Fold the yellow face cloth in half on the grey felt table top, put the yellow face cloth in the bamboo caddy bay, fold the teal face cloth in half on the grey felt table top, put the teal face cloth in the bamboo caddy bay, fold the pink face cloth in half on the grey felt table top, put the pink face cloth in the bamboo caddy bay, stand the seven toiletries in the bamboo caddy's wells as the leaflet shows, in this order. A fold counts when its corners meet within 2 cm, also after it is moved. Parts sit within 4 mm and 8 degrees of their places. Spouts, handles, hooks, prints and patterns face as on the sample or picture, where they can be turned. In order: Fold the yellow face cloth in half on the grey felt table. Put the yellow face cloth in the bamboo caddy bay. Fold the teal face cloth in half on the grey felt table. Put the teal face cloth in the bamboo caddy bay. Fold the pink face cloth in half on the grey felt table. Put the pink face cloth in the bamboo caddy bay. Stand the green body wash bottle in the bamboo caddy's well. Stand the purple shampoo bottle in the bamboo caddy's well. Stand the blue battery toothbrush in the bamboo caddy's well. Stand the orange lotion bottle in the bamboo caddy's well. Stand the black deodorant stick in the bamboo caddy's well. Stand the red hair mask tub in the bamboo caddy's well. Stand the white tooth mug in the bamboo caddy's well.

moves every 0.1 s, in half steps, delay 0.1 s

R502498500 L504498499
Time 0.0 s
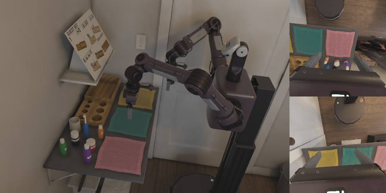C535 R559732619500600500487500401110e622641659 L503712520500600500487500401110e571640484

R502494500 L504494499
R503484497e495484497 L501484498e495488505
R503470497e493468498 L501470498e495472503
R501456498e493458498 L504458499e495462505
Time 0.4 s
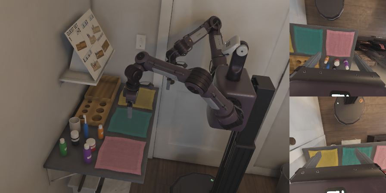C535 R559728619500600500487500401110e622638659 L502708520500600500487500401110e571637484

R502448500e497456497 L504450499e499458511
R502448500e499456496 L504448499e499458511
R504456499e495458497 L504456499e496462507
R502462500e493458498 L502462500e495464505
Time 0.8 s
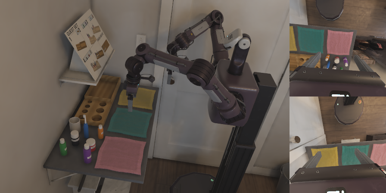C535 R559717619500600500487500401110e623628658 L503698520500600500487500401110e571627485

R502460500e493458498 L501460498e495462505
R501456498e495458497 L501458498e495462505
R503458497e495458497 L503458497e495462505
R504460499e493458498 L504460499e495462505
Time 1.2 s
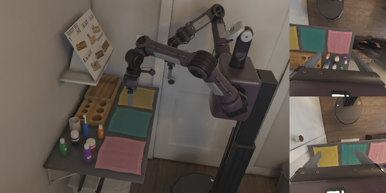C535 R559708619500600500487500401110e623619658 L503689520500600500487500401110e571618485

R502460500e491458498 L504460499e495462503
R502468500e489460499 L504468499e494464500
R501482498e489474499 L501482498e494478501
L501494498
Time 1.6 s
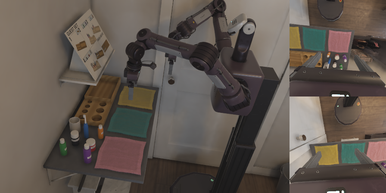C535 R559702619500600500487500401110e622611659 L503682520500600500487500401110e571610484

hold
R504496499
hold
hold
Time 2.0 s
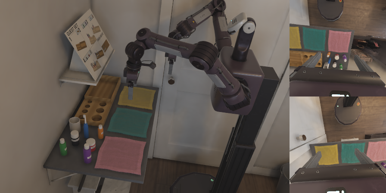C535 R559702619500600500487500401110e622611659 L502682520500600500487500401110e571611484

B502503500
B507513500
R499498496 B515527500
B521538500
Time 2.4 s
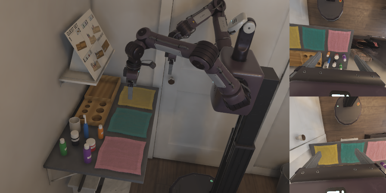C535 R557702616500600499487499401110e618611653 L500681517500600499487499401110e567611479

B523542500
B521539500
B516529500
B508514500
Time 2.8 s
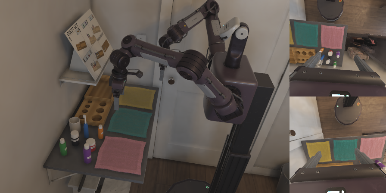C535 R542702596501600501487501401110e607611638 L485684497501600501487501401110e556611464

hold
hold
hold
hold
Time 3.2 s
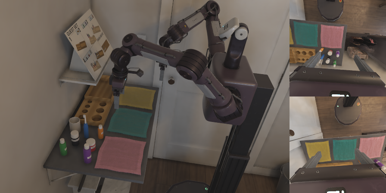C535 R545701600500600499487499401110e608612638 L489681502500600499487499401110e556610464

hold
hold
hold
hold
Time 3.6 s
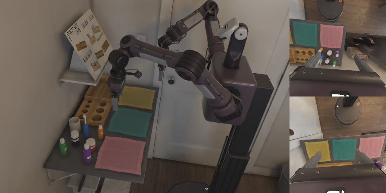C535 R543702597501600500487500401110e606611637 L486683498501600500487500401110e555611463

hold
hold
L500502500500502500500
L496512499500506500500
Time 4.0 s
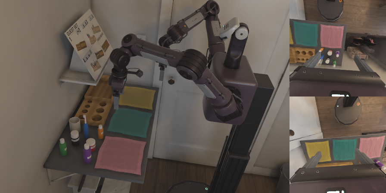C535 R544701598500600500487500401110e607611638 L487682500500600500486500401110e555611464

L493522506499514502500
L493532514499524502500
L492544525497534505500e473526507
L489556536498544507500e467534507
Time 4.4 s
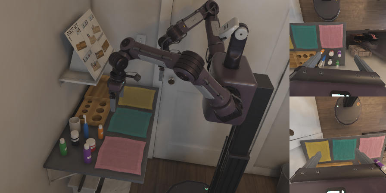C535 R544701598500600500487500401110e607611638 L485689503498600498469498405110e552614464

L487566545498552509500e465538509
L485576555501558510500e463542509
L489584569503564514500e461550508
L493586584506568517500e460558506
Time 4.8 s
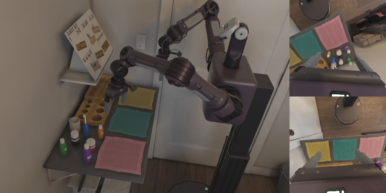C535 R544702598500600500487500401110e607611638 L481706516490600501432494427110e545623465

L498586598509572520500e460564506
L506584610512572524500e462570506
L515578622517572527500e464578505
L524564632521570532500e468582504
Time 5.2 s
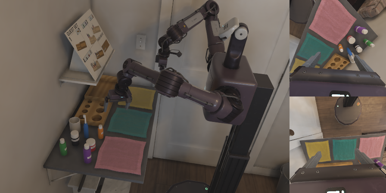C535 R544702598500600500487500401110e607611638 L482725540479596518405484473110e537637467

L529548637524564537500e471590501
L535532636527556541500e477596500
L536512625528546544500e484598500
L533492611528534546500e489598497
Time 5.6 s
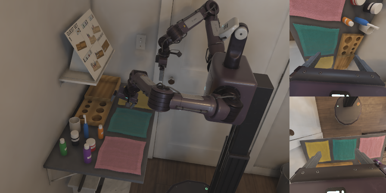C535 R544702598500600500487500401110e607612638 L489733570465581547410457509110e532657467

L526474592527522547500e499602494
L518464572524510545500e505600495
L507458544519498543500e514598497
L496458516512488538500e521598493
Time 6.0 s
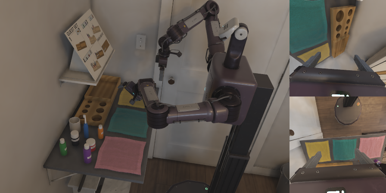C535 R544701598500600500487500401110e607612638 L493726587447557562431428507110e533678466

L489462488506478531500e527594493
L485472465500472523500e531586492
L484484444492468517500e535580491
L484496428488466509500e537572492
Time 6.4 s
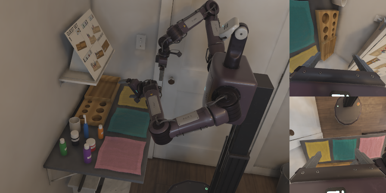C535 R544702598500600500487500401110e607611638 L489720580426546549445416496110e539698464

L489510416484466502500e539566492
L494520411480468495500e539558492
L502526411479470489500e538550494
L509528415480474487500e536542495
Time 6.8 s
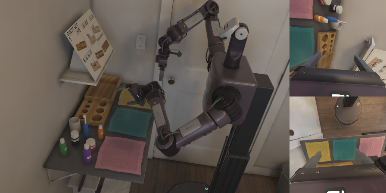C535 R544701598500600500487500401110e607611638 L487725562419554523443418494110e548711462

L515532422480478485500
L517530430481480482500
L518528442485484483500
L519522454488488486500e519518495
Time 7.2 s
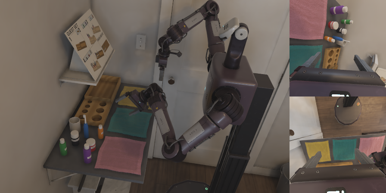C535 R544701598500600500487500401110e607611638 L491732546425566503434425496110e556719461

L517516463491492490500e513508495
L512512474494496493500e510506498
L505504488497498497500e504504501
L503500495
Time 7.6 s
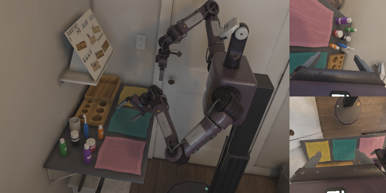C535 R544702598500600500487500401110e606611638 L493734541429571497429429497110e558721459

hold
hold
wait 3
L503496495
hold
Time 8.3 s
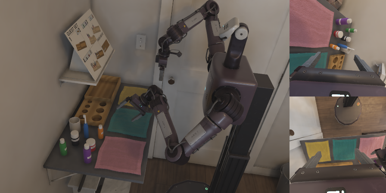C535 R544702598500600500487500401110e607611638 L493734541429571497429429497110e558721459

hold
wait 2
R500498500
R494498501499502504500
R491498504498504507500
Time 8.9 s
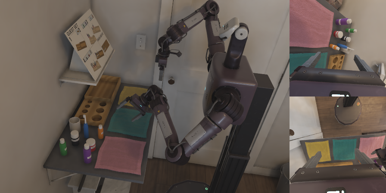C535 R543701599499600500486500401110e607612638 L493734540429571497429429497110e558721459

R486496510496506509500
R481496513495508514500
R477496516494510516500e512530530
R474496521492512518500e515538535
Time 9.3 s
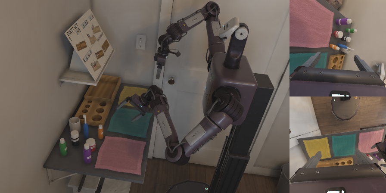C535 R538701602490599496481494402110e610616643 L493734540429571497429429497110e558721459

R469496524491514521500e519540534
R468494527491516521500e519542534
R466496529489518523500e522550536
R463498534490520525500e524556535
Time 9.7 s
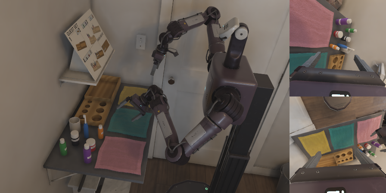C535 R531700608473596491471483406110e615626651 L493734541429571497429429497110e558721459

R464498538490522525500e523564533
R465500540488522526500e523572531
R467502540488524526500e524576529
R467506541488528524500e521580526
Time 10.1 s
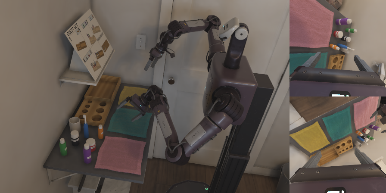C535 R522701618453588489460468414110e621643659 L493734541429571497429429497110e558721459

R470512543488530524500
R471516540487530522500
R475518538487530520500
R478524535487530520500
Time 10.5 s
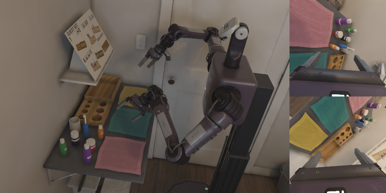C535 R515705627437578493448452429110e625663662 L493734541429571497429429497110e558721459

R480528528486530518500e506606492
R483532521485532514500e503602487
R483536515485530512500e498596478
R485540506484530510500e497596472
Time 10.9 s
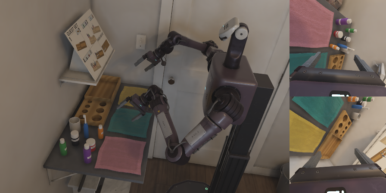C535 R511712633428569500440438449110e626687658 L493734541429571497429429497110e558721459

R487540497484528508500e489594464
R487540491485526506500e485592456
R488538485487524505500e481586451
R490538476486522503500e478580446
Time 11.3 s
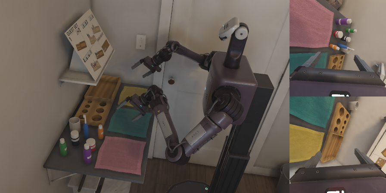C535 R507722632425566507435430470110e624707649 L493734541429571497429429497110e558721459

R490534470486522502500e475572444
R491530463486520502500e474564441
R491526459487516499500e474558441
R491524457489514499500e472550441
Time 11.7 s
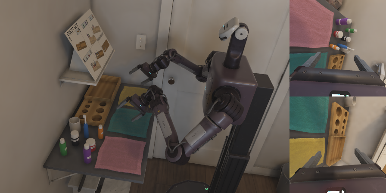C535 R505729624426567510432427487110e619722636 L493734541429571497429429497110e558721459

R493518456489514499500e473542443
R495514458489512499500e473536445
R495510458491508498500e476530448
R496508462493508498500e478524454
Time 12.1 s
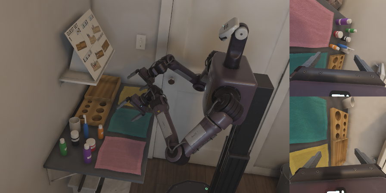C535 R503733615428569512431428499110e614730624 L493734540429571497429429497110e558721459

R497506464493506498500e479518460
R498502468493504498500e481514466
R497500474496504499500e484510471
R499500480498504499500e488508478
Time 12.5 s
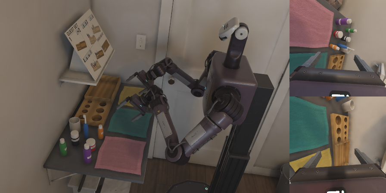C535 R502734608430570511430429505110e610734616 L493734540429571497429429497110e558721459

R500500485e490506486
R501498489
hold
hold
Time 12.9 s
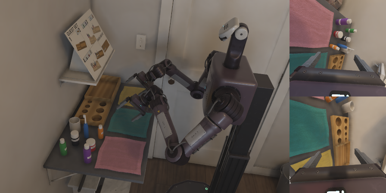C535 R501735606430571512429429506110e610735613 L493734540429571497429429497110e558721459

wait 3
R503496497
R505494497
hold
hold
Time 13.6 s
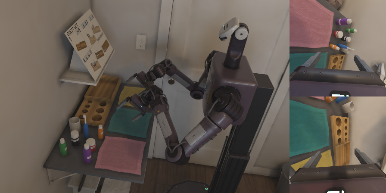C535 R502734606430571512429429506110e609735612 L493734540429571497429429497110e558721459

R501498498
R501500498498500500496 L504500499500500500496
R504506499500500498500 L507506502501500496500
R508512498500498494487e486510462 L514514505500498492487
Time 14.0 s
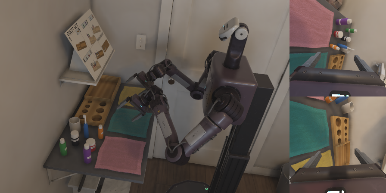C535 R502735606431571511429430506110e609735612 L494735541430572497428430497110e559722460

R509522496499496488500e474518422 L521524511501498489500
R511532495498494484485e466514401 L526532514502498485476
R515538494499492482500e459506387 L531540517501498481500
R517542494499492480500e462496386 L534542518501498481500
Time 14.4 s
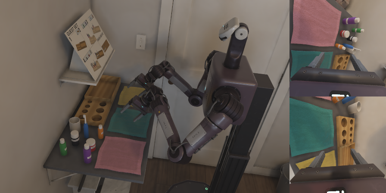C535 R504742606439579507421438504086e603738591 L499742544439579497421439495086e563726465

R513526495498496486500e488496431 L523526511501498487500
R507508496e513502480 L511508503
Re523506502
Re524506506
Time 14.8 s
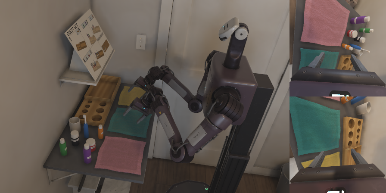C535 R505746605444583505417444502086e604738580 L502746546444582496418443494086e565728468

Re524504506
Re522504507
R502496500e522504507
Re520504505
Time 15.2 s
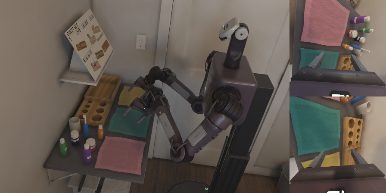C535 R505746605444582505417444503086e609739580 L502746546444582496418443494086e565728468

Re518502506
hold
R504506499501498498489e509500502 L507506502501500498488
R512526497499494488500e500500492 L521526511501500487500
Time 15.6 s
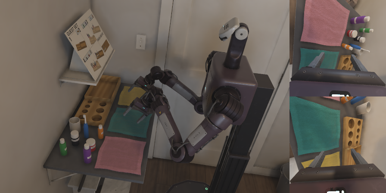C535 R505746605444583505417444502086e612739580 L502746546444583497417444494086e566728468

R517542494499492480477 L534542520501498479477e523516531
R517544494499492480500 L539546523503498479500
R517546496498490478465 L539548523503498479472
R519546495498490478500 L539546523502496477500
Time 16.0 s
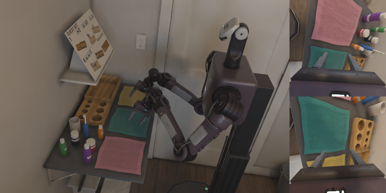C535 R509756604458591501409458496065e610739577 L510756551458591497409458492051e572732475

R517542494497492480479 L537542522501498479492
R515536496497494482500 L533536516502498483500
R514528497498494486497 L526528512501498487497
R512520497499496490500 L518520508501498489500
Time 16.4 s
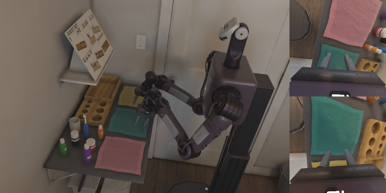C535 R512765603471596497405471492041e608738576 L516765555471596497405471490040e577734482

R505510497500498494500 L512512505500500494500
R503504497 L507504502
L502498500500500500500
hold
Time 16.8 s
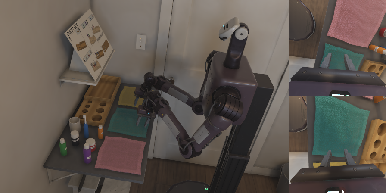C535 R513767603474596497404474491041e608738577 L518766556474597497404474490040e579735483

hold
hold
Re502502508
Re505504513
hold
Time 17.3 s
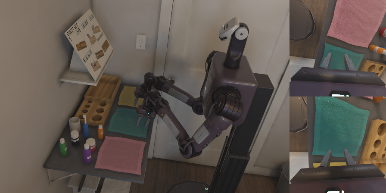C535 R513767603474596497404474491041e609739578 L518766556474597497404474490040e579735483

Re503502514
hold
hold
hold
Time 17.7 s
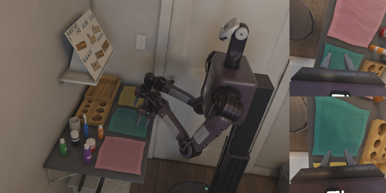C535 R513767603474596497404474491041e610739579 L518766556474597497404474490040e579735483

B501499500
B507495496
B515487490
B524478484
B533471479
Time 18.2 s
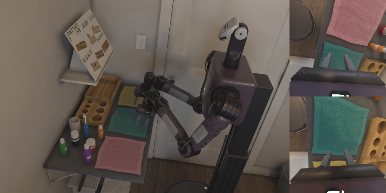C535 R511766608474596498404474493041e606739586 L515766561474597498404474492040e572735491

B540465475
L501500504 B543460472
B545458470
B546458469
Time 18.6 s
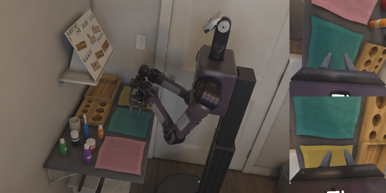C535 R501767638474597500403474501041e595739607 L502767590474597500403474500040e553735515

R506496498 B545460470
B541463473
B536467476
B530473480
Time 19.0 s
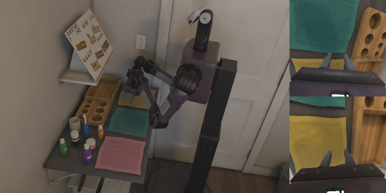C535 R495767669474597502404474509041e586739629 L491767622474597502404474508040e536735541

B522480485
B513489492
hold
hold
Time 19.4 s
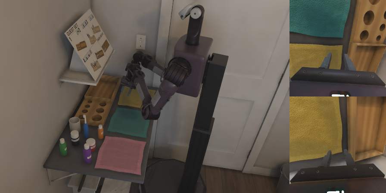C535 R494767683474596503404474513041e583739637 L488767636474597503404474512040e531735550

hold
hold
hold
hold
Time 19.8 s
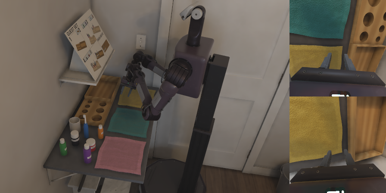C535 R494766681474596503404474513041e583739637 L488766634474597503404474512040e531735550

hold
hold
hold
hold
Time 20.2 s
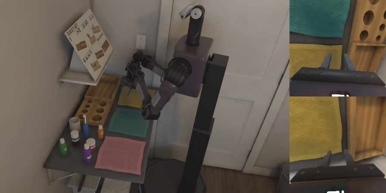C535 R494767682474596503404474513041e583739637 L488766635474597503404474512040e531735550

R500504500499500498500 L499504498499500498500
R500510504500500496503 L497510499500500496503
R499516507501500493500 L497516499501500493500
R497522508500500491506 L497522499500500491506
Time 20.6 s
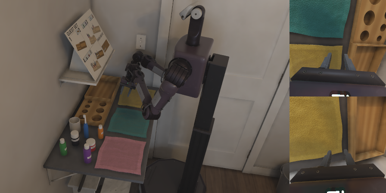C535 R493768683476597503404476513041e582739639 L487768635477597503404476512040e533735551

R497526511499500489500 L496528500499502489500
R497530513498500488503 L496532500498502488509
R497532513497500486500 L496532500498500488500
R497532513500500487503 L495526498499500489503
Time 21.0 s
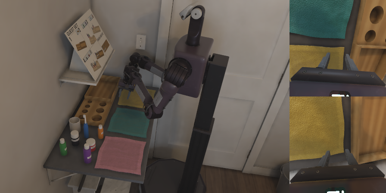C535 R493775686485599501402485513050e578738644 L486775636486599502402485513049e536735556

R497530511500500487500 L497512499
R498528510498500488500 L501502497
R498516505
hold
